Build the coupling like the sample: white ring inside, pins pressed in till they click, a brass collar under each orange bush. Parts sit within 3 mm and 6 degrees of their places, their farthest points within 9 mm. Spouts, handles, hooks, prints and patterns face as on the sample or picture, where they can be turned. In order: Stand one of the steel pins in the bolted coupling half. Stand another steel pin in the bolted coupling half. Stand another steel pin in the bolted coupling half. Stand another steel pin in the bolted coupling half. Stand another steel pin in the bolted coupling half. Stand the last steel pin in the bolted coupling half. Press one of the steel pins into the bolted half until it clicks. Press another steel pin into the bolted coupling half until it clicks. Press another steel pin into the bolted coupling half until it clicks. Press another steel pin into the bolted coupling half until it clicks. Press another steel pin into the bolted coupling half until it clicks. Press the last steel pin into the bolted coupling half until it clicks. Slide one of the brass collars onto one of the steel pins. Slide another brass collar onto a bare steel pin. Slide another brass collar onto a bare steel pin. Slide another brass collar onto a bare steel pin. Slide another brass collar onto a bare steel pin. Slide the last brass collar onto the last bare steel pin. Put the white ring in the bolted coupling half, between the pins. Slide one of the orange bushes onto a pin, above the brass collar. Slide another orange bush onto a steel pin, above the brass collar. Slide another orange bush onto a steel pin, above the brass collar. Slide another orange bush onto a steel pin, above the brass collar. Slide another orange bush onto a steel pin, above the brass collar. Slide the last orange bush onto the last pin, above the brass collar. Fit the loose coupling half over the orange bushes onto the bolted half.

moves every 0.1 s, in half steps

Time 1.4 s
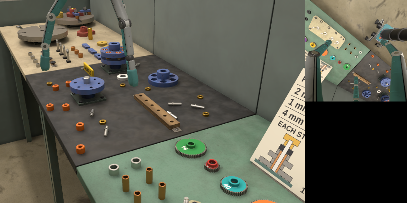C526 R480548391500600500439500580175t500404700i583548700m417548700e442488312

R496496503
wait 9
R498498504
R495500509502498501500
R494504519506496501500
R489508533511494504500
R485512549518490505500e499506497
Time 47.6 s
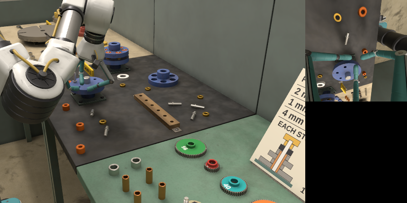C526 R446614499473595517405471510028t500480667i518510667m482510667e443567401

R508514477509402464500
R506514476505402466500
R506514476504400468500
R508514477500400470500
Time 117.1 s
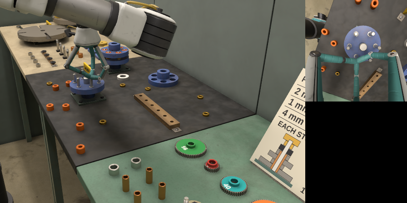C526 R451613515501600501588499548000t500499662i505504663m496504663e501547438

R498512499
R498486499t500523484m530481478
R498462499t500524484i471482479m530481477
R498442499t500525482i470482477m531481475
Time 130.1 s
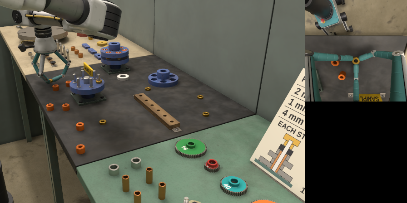C526 R404632552500600500503500600018t500484666i513507667m487508666e467550485

R593420460e586452451
R611424451
R620428447
R623430446
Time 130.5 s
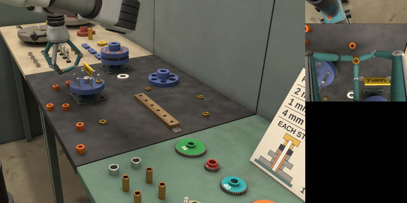C526 R421618546500600501503499600018t500484666i513507667m487508666e481543476

R625430447
R625432447
R619444449
R610460453
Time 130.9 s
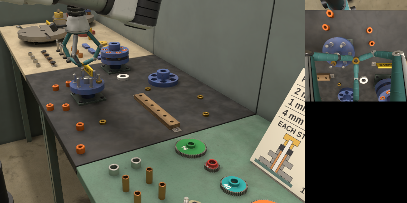C526 R441608537500600501503499600018t500484666i513507667m487508666e494537462

R578492465
R546520479e519498465
R515528493
R503520499
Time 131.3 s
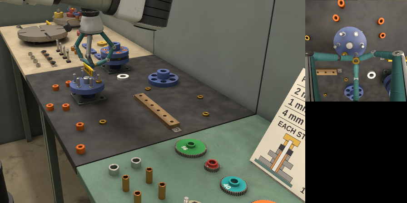C526 R452609533500600500503500600018t500484666i513507667m487508666e499535454

hold
hold
hold
R496504500
R496510500
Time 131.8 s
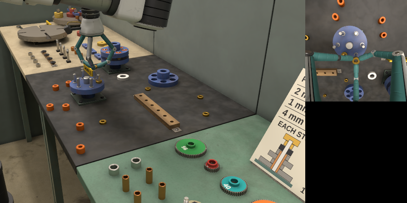C526 R452610533500600500503500600018t500484666i513507667m487508666e499536454

R496514500
R496514500
R496516500
R496518500
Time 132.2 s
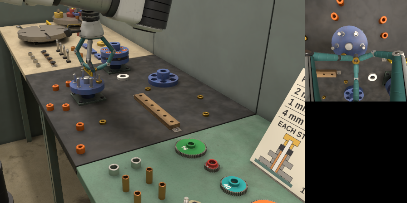C526 R451612533500600500503500600018t500484666i513507667m487508666e499537454

R498524499
R498528499
R498532499
R498530499
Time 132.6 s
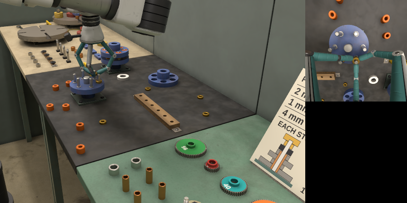C526 R451616533500600500503500600018t500484666i513507667m487508666e498539454

R497522501t500503499
hold
Ri497498498
hold
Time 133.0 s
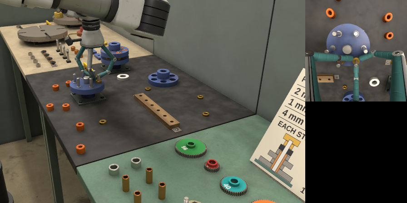C526 R451619533500600500503500600018t500485666i513507666m487508666e498541454

hold
Rt500501499i499499499m502499499
Rt500501500i500500501m500500501
Rt500499500i501501500m499500500
Rt500498500i501501500m498501500
Rt500497500i502501500
Rt500497500i502501500m498501500
Ri503502500m498501500
Rt500499501m498501501
R498482499t500497501i503502501m497502501
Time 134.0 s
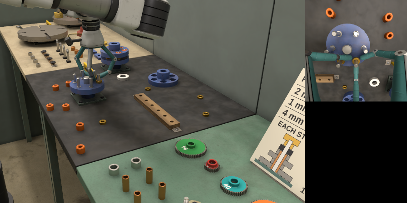C526 R451620533500600500503500600027t500480667i517510667m483510667e498541454

R498458499500498500500
R516440504500486500500
R547442510500462500500
R586468518500436500500
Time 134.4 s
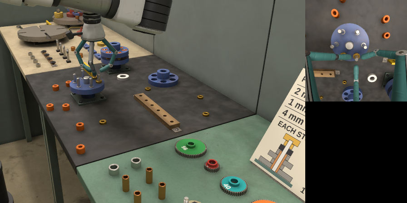C526 R454613533500600500496500600032t500478667i519511668m481511667e499537454

R617504523500414500500
R634536526500400500500e514480478
R642554528501394498500e509486487
R642560528501392498500m499500500
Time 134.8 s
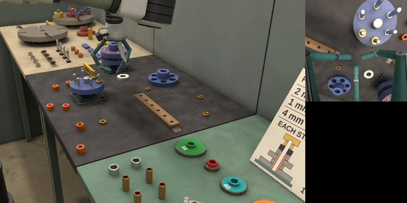C526 R473616537499600500449500586032t500478667i519511668m481511667e502533450

R640562527501394498500
R626554524501404498500
R604542518501422498500
R570528513501444498500
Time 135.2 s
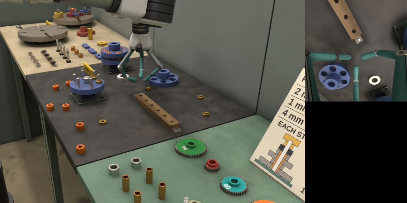C526 R492624541499600500415500553032t500478667i519511668m480511667e501533451

R537514507
R514506503
hold
hold
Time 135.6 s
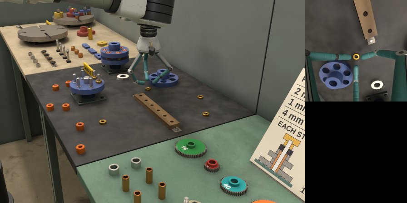C526 R499627542500600500407500537032t500478667i519511668m480511667e501534452

hold
R496514500
R496530500
R496544500
R497544501
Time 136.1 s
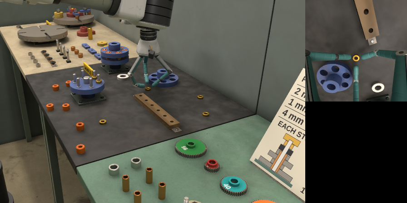C526 R499631542500600500407500537032t500478667i519511668m480511667e500536453

R497530501
hold
hold
Rt500502501i498499500m503499500
